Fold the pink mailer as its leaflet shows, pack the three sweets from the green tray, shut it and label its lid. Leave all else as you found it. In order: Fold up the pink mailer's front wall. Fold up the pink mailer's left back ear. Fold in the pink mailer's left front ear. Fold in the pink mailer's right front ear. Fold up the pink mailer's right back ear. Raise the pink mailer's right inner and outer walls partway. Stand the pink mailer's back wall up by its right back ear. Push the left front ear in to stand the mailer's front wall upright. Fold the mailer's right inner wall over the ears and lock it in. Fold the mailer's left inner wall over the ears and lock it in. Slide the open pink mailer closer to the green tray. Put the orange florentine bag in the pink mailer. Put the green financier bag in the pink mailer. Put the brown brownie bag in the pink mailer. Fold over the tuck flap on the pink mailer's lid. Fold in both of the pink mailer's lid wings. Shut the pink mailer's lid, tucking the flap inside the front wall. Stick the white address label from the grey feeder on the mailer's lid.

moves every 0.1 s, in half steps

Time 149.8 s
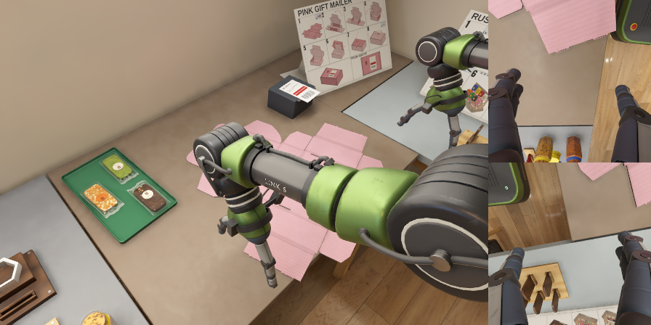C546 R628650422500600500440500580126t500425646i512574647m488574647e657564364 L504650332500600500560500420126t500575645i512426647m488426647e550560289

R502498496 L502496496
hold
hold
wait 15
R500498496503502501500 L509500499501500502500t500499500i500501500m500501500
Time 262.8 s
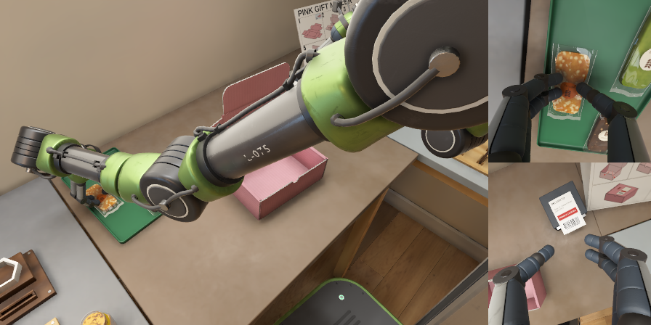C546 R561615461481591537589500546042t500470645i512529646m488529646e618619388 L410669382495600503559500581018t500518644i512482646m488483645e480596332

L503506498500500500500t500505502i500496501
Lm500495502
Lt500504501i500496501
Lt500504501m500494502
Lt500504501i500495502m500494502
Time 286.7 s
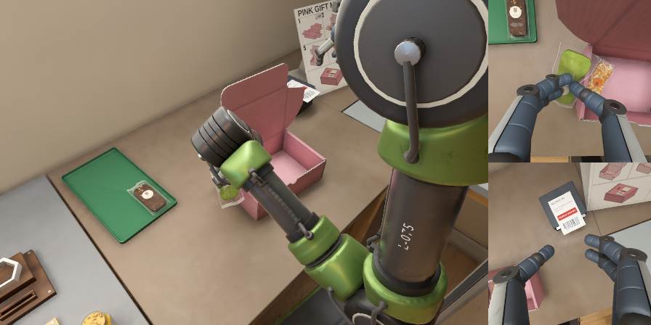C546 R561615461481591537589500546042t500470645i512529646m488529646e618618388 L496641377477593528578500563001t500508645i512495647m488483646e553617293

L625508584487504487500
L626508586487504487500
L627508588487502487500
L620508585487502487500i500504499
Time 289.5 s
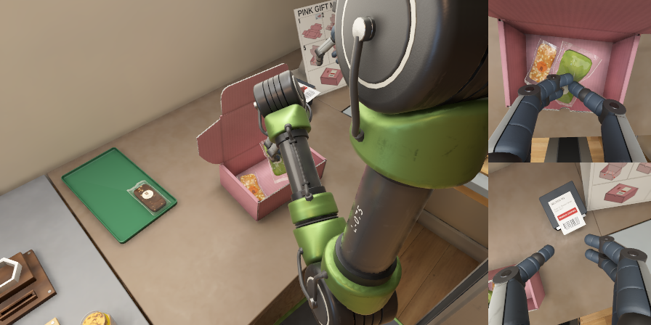C546 R561615461481591537589500546042t500470645i512529646m488529646e618619388 L524643397487597518579500561000t500507644i512496647m488484646e540619299

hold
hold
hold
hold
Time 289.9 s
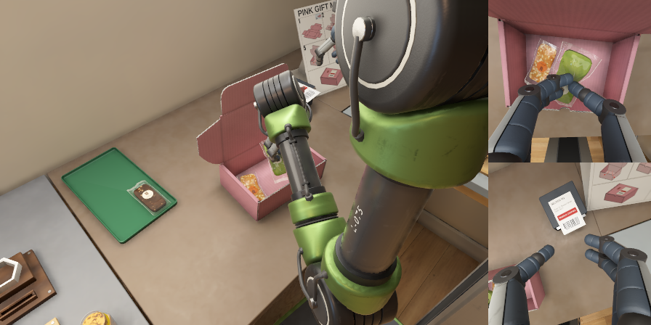C546 R561615461481591537589500546042t500470645i512529646m488529646e618619388 L524643397487597518579500561000t500507644i512496647m488484646e540619299

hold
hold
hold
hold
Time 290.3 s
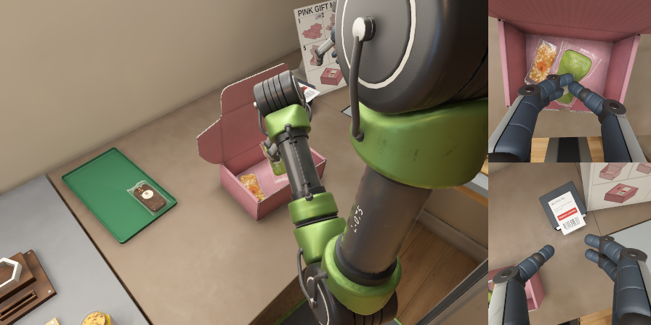C546 R561615461481591537589500546042t500470645i512529646m488529646e618619388 L524643397487597518579500561000t500507644i512496647m488484646e540619299

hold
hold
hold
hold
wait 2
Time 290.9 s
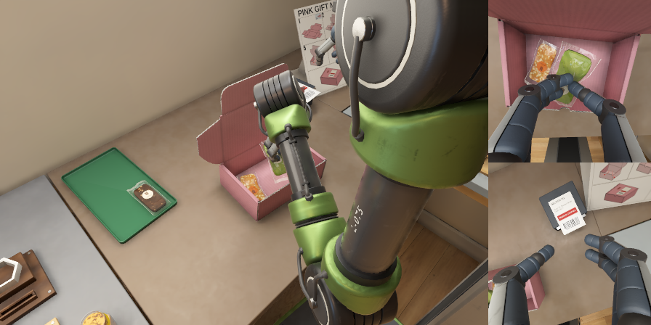C546 R561615461481591537589500546042t500470645i512529646m488529646e618619388 L524643397487597518579500561000t500507644i512496647m488484646e540619299

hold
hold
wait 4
L500506500
L490540504497500499500
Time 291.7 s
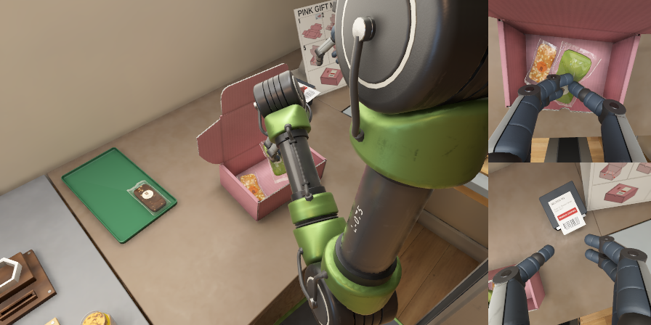C546 R561615461481591537589500546042t500470645i512529646m488529646e618619388 L524644397487597518579500561000t500507644i512496647m488484646e540619299

L484582508496500498500
L482614509494500494500
L485624507494502494500
L492608503494500494500
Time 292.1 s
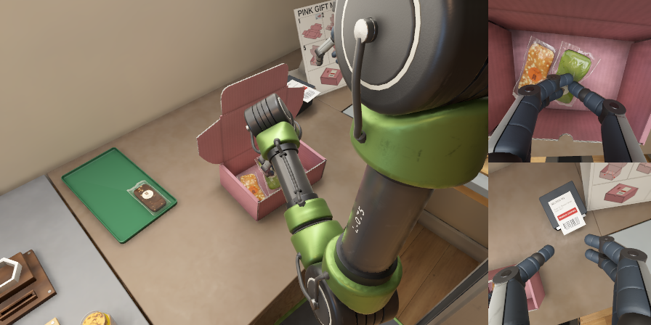C546 R561615461481591537589500546042t500470645i512529646m488529646e618619388 L522658399489598515579500561000t500507644i512496647m488484646e540619299

L497582499495500496500
L502548499
hold
hold
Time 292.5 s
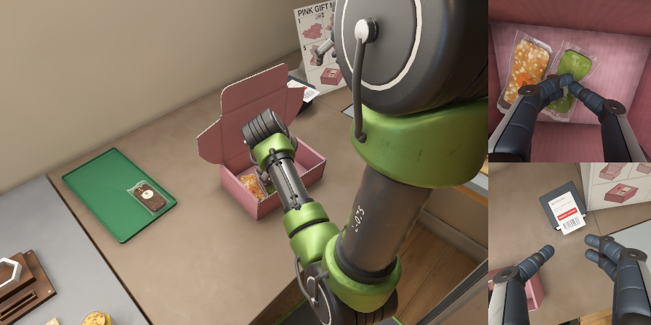C546 R561615461481591537589500546042t500470645i512529646m488529646e618618388 L521669399491599513579500561000t500507645i512496646m488485645e540619299

hold
hold
L499502498
hold
hold
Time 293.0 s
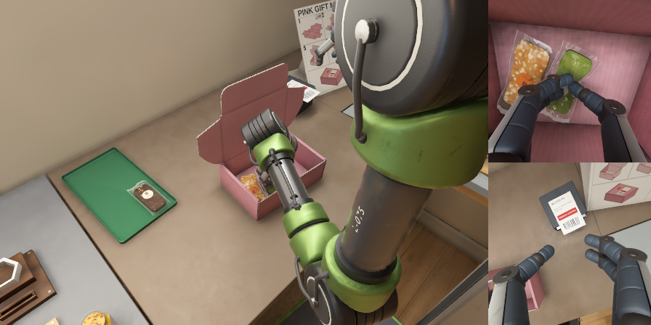C546 R561615461481591537589500546042t500470645i512529646m488529646e618619388 L521669399491599513579500561000t500507644i512497646m488485645e540619299

hold
hold
hold
hold
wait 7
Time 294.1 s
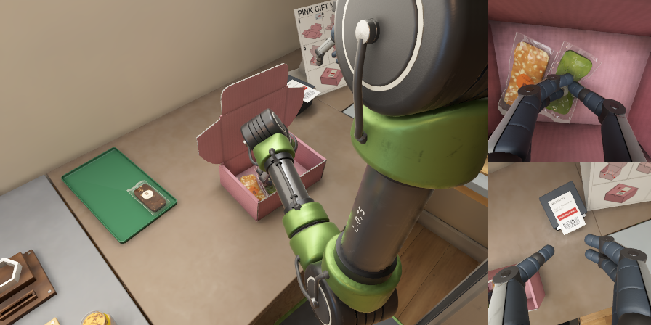C546 R561615461481591537589500546042t500470645i512529646m488529646e618619388 L521669399491599512579500561000t500507644i512496646m488485645e540619299

hold
hold
hold
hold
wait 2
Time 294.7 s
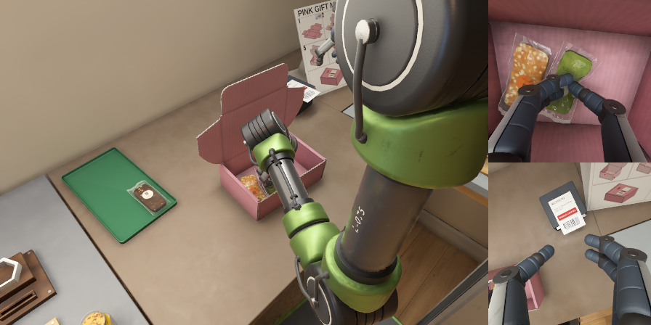C546 R561615461481591537589500546042t500470645i512529646m488529646e618619388 L521669399491599512579500561000t500507644i512496646m488485645e540619299

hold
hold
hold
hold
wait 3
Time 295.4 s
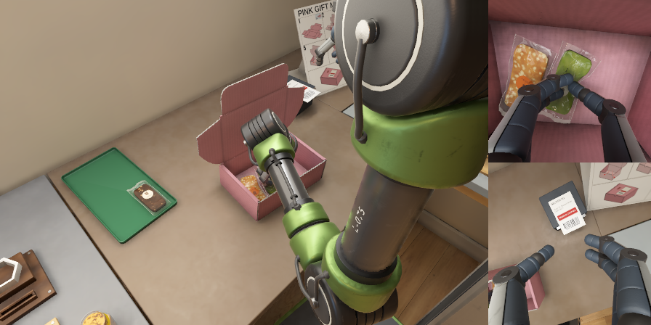C546 R561615461481591537589500546042t500470645i512529646m488529646e618619388 L521669399491599512579500561000t500506644i512496646m488485645e540619299

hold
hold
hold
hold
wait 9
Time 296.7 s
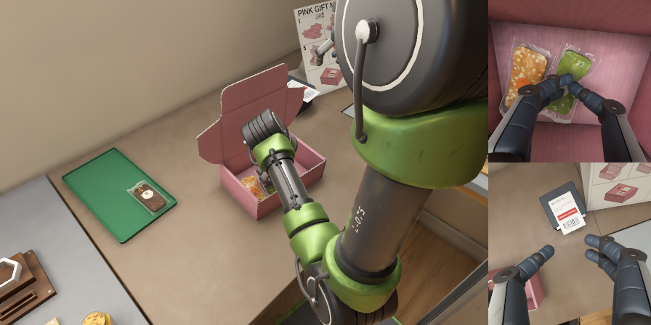C546 R561615461481591537589500546042t500470645i512529646m488529646e618619388 L521669399491599512579500561000t500506644i512496646m488485645e540619299

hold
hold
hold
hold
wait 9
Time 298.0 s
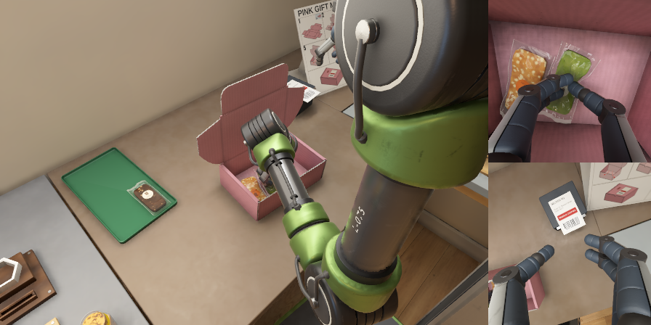C546 R561615461481591537589500546042t500470645i512529646m488529646e618619388 L521669399491599512579500561000t500506644i512496646m488485645e540619299

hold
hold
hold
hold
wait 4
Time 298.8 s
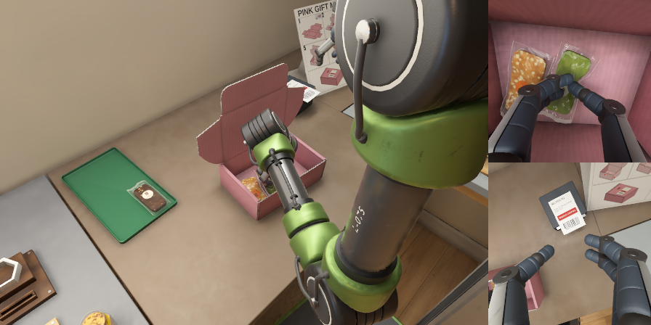C546 R561615461481591537589500546042t500470645i512529646m488529646e618618388 L521669399491599512579500561000t500506644i512496646m488485645e540619299

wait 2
Lt500499500i500502499
L502500499t500506500i500495500m500496501
Lt500514501i500485500m500493501
L502498499t500518501i500480501m500492502
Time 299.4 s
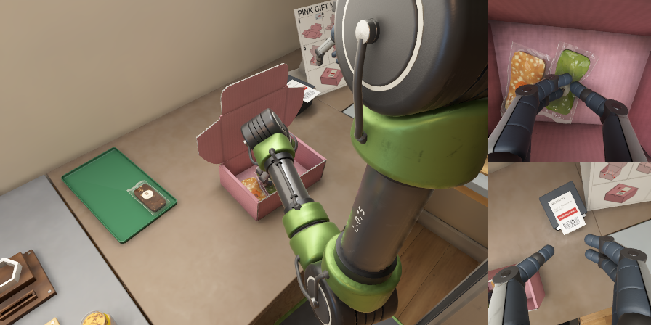C546 R561615461481591537589500546042t500470645i512529646m488529646e618619388 L521669399491599512579500561007t500511645i512492646m488483645e540619299

Lm500492502
L501496497t500511500m500492502
L501496497t500504500i500496500m500492502
L499494498t500501500
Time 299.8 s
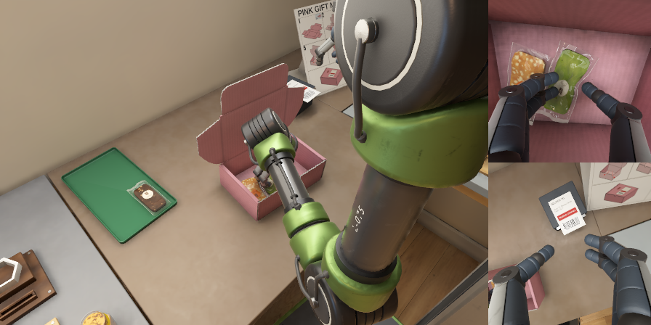C546 R561615461481591537589500546042t500470645i512529646m488529646e618619388 L522669399491599512579500561032t500526645i512477647m488477646e540619299

L499492498t500499500m500497500
L499492498
L501488497t500499500m500500499
L501480497m500502500
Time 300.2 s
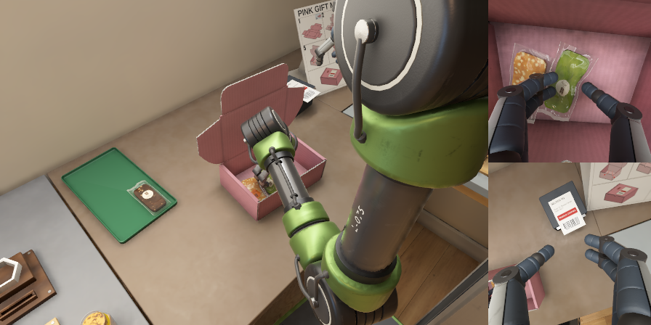C546 R561615461481591537589500546042t500470645i512529646m488529646e618619388 L521668399491599513579500561034t500526645i512476647m488474647e540619299

L502454496501500502500m500502500
L503424493502500503500
L503394486506500506500
L496380474510500508500
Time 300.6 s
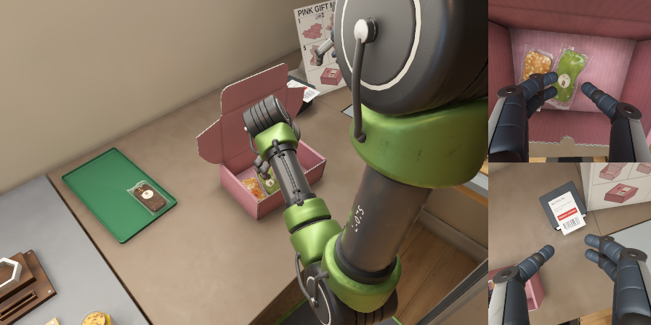C546 R561615461481591537589500546042t500470645i512529646m488529646e618619388 L521660398490599513579500561032t500525645i512476647m488475647e540619299

L466398453514500510500
L429426433516498511500
L401458418514498510500
L388476413514498510500
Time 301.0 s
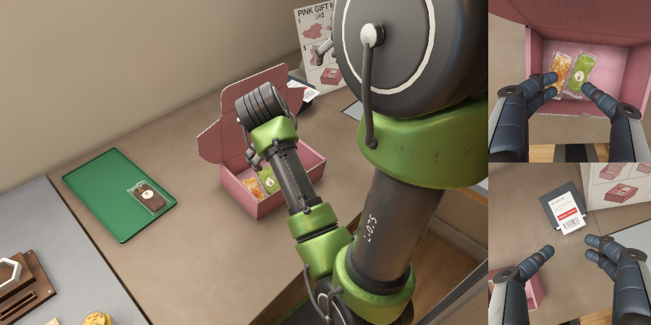C546 R561615461481591537589500546042t500470645i512529646m488529646e618619388 L513644390484596522579499561032t500525645i512476647m488476647e544618293

L385484412514498510500
L383488413514498510500
L382488414512496511500
L378490416511496510500
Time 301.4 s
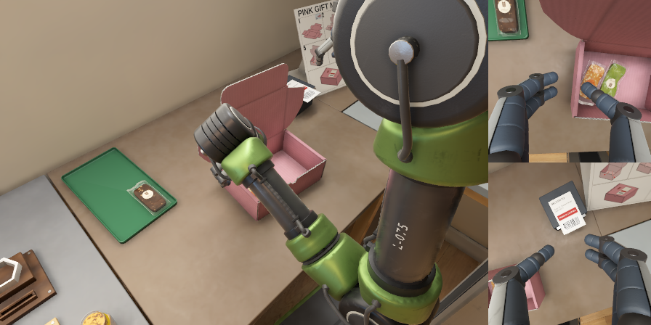C546 R561615461481591537589500546042t500470645i512529646m488529646e618619388 L496641377480594528579499562032t500525645i512476647m488476647e552617294

L372498432506494506500
L367508454500492500500
L364524491489490490500
L366536524480488484500
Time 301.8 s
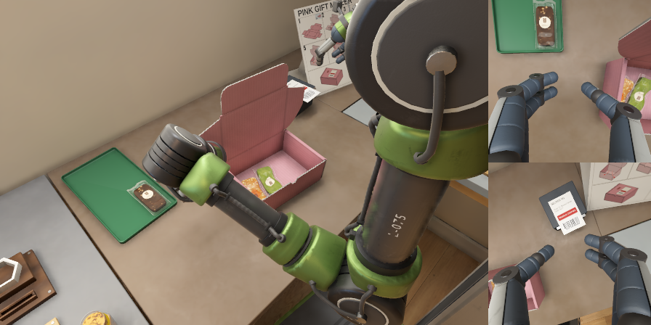C546 R561615461481591537589500546042t500470645i512529646m488529646e618619388 L473642367477593530576498565032t500525645i512476647m488476647e546619304

L372544553473486479500
L379548567471486476500
L385548576470486474500
L392546573470486474500
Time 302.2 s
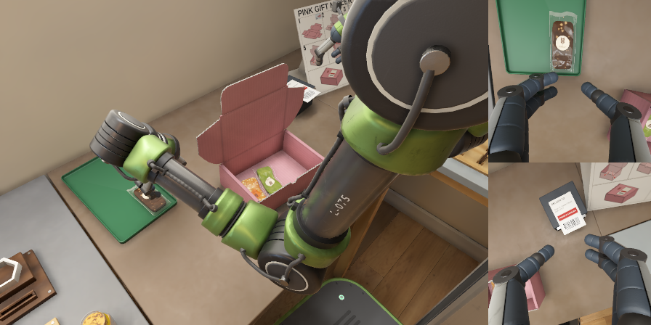C546 R561615461481591537589500546042t500470645i512529646m488529646e618619388 L455649375487598516571498570032t500525645i512476647m488476647e521618317

L423532554478490483500
L459516528487494491500
hold
hold
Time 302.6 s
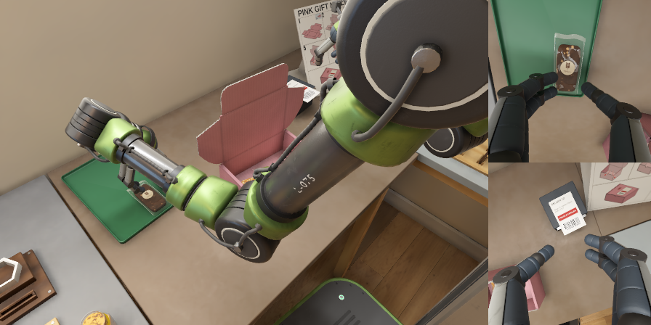C546 R561615461481591537589500546042t500470645i512529646m488529646e618619388 L443654383496600503567500574032t500525645i512476647m488476647e507613325

hold
hold
L496532500t500498499i500503499m500502499
L491562501t500490497i500509498m500508498
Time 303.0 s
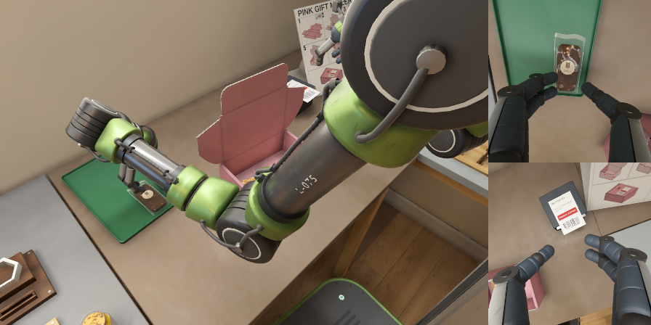C546 R561615461481591537589500546042t500470645i512529646m488529646e618619388 L443655383496600504567500574032t500525645i512476647m488476647e507613325

L491576501t500498499i500503499m500502499
L494568499t500490497i500508498m500508498
L499552498t500502502i500498501m500499501
L501540497t500496500i500504500m500503500
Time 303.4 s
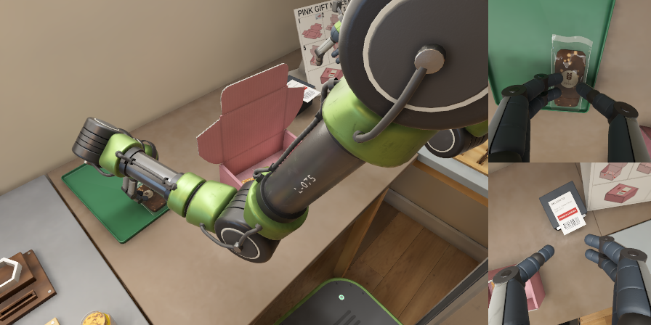C546 R561615461481591537589500546042t500470645i512529646m488529646e618619388 L442666383496600504567500574017t500517643i512483645m488482645e507613325

L502526499t500505502i500497501m500497501
Li500497501m500497502
Lt500505502
Lt500504502i500496501m500496502
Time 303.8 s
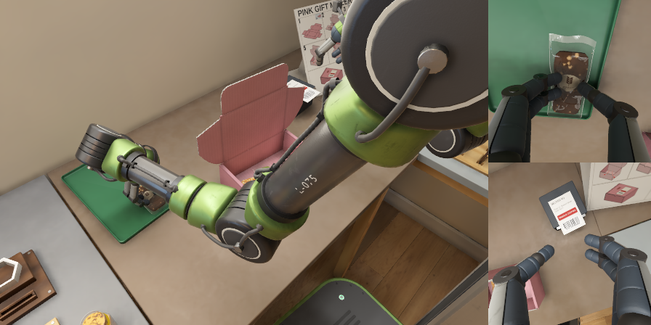C546 R561615461481591537589500546042t500470645i512529646m488529646e618619388 L442669383496600504567500574021t500520645i512481646m488482646e507613325

Lt500504502m500495502
Li500497501
Lt500504501m500494502
Lt500496500i500504500m500502501
L501506497i500505500m500503501
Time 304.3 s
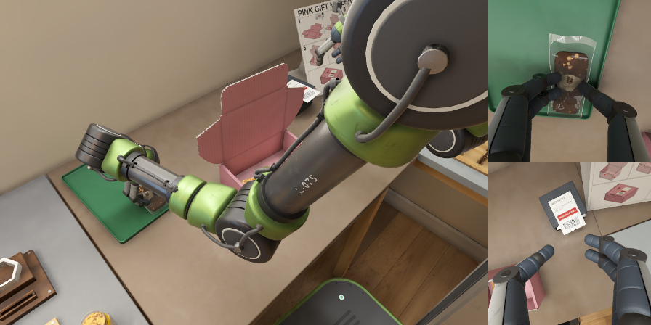C546 R561615461481591537589500546042t500470645i512529646m488529646e618619388 L442669383496600504567500574022t500520645i512480647m488482646e507613325

L501508497t500495500i500505500
Lt500495500i500505500m500504500
Lt500499500i500505500m500505500
Lt500501500i500505500
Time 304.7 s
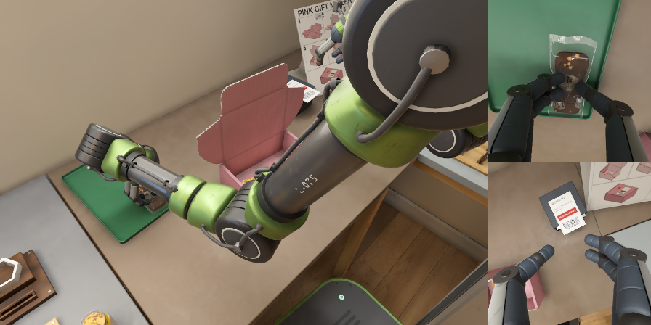C546 R561615461481591537589500546042t500470645i512529646m488529646e618619388 L441669383496600504567500574013t500516645i512486647m488485646e507613325

Li500505500m500504500
Li500506500m500504501
Li500506499m500504500
L504508500i500507499
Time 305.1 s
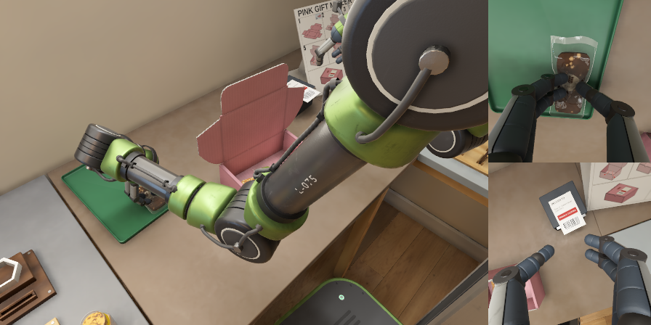C546 R561615460481591537589500546042t500470645i512529646m488529646e618619388 L441669383495600503567501574011t500517645i512490647m488489646e507613325

Li500506499m500499500
Li500506499
Li500501499m500499500
Lt500497499i500503498m500502500
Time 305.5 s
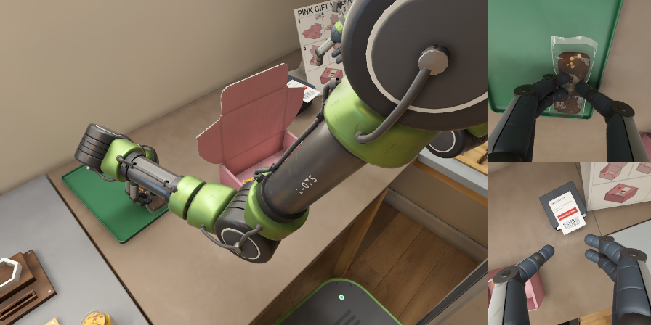C546 R561615461481591537589500546042t500470645i512529646m488529646e618619388 L441669383495600504567501574009t500516645i512491647m488489646e507613325

L504500500t500497499i500504498m500503500
L504488500
L504456500
L503412501
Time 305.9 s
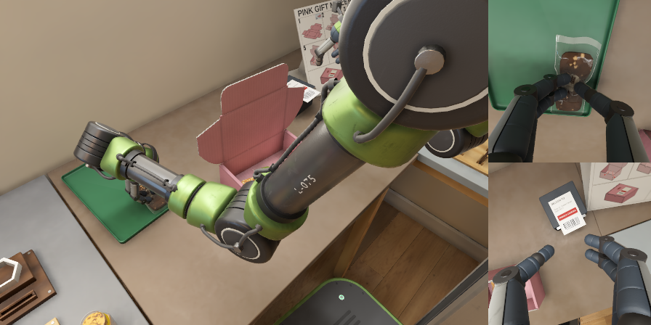C546 R561615461481591537589500546042t500470645i512529646m488529646e618619388 L442666383496600503567500574006t500515644i512493646m488490646e507613325

L502398499i500503499m500502499
L503424498
Lt500498499
L502488499
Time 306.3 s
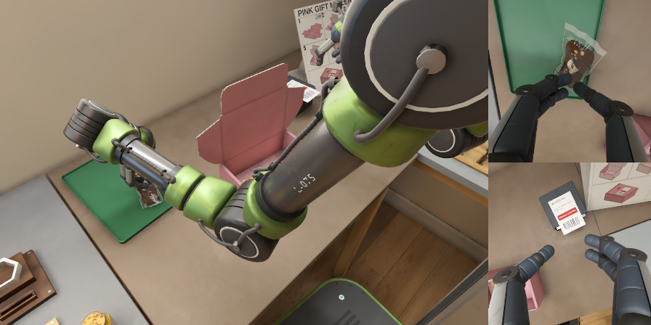C546 R561615461481591537589500546042t500470645i512529646m488529646e618619388 L442655383496600504567500574003t500513644i512495645m488492645e506613325

Lt500499500
hold
L502500499t500499502i500502501m500502501
Li500500501
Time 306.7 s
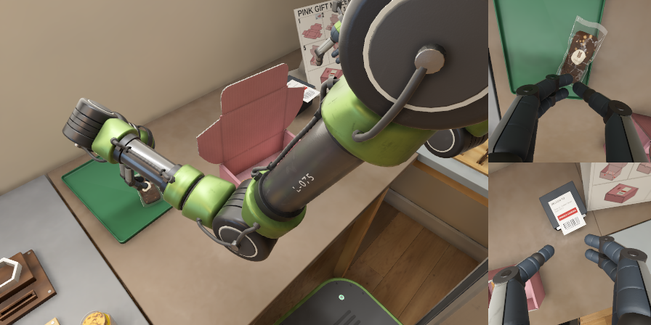C546 R561615461481591537589500546042t500470645i512529646m488529646e618619388 L442655383496600504567500574002t500513644i512496645m488492645e506613325

Lt500498501i500500501m500503501
L508496495501500502500t500496500m500503500
L541482474510504508500t500495500
L560472460515508512500t500495500
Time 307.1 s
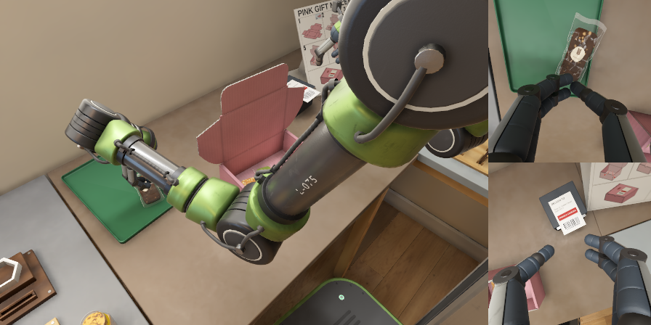C546 R561615461481591537589500546042t500470645i512529646m488529646e618619388 L444654381494600506568500573000t500508645i512496646m488495646e508613324

L553474464t500499500m500500501
L529484479507504507500t500497498i500503499m500503499
Lt500497498i500504499m500504499
hold
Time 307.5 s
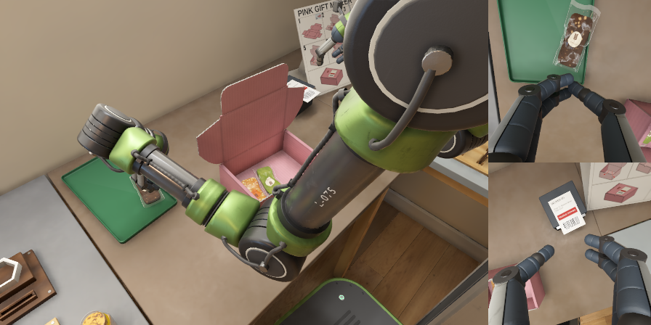C546 R562615460481591537589500546042t500470645i512529646m488529646e618619388 L449651378490599511570500572000t500507645i512497646m488497646e516617319

Lt500498499i500502499m500502499
hold
L503498498
L502498499t500498500
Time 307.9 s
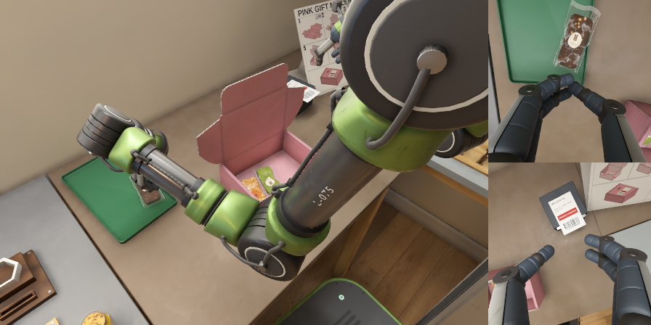C546 R561615461481591537589500546042t500470645i512529646m488529646e618619388 L449651378490599510570500571000t500507644i512497646m488497646e516617319

L497500507501504502500t500501500i500498500m500498500
L487504517502508503500t500509501i500489501m500489501
L480506529504514502500t500516501i500482501m500485501
L476508534504516502500t500516501i500481501m500482501
